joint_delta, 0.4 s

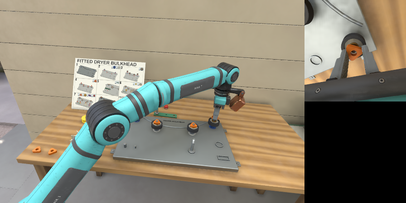R joints 33 37 49 0 93 49, 848 -521 91, -1 0 -100, 99 13 -1, 28. Camera 29 -547 595, 78 36 -50, 44 -90 4

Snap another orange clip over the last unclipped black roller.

R500497513500488371472
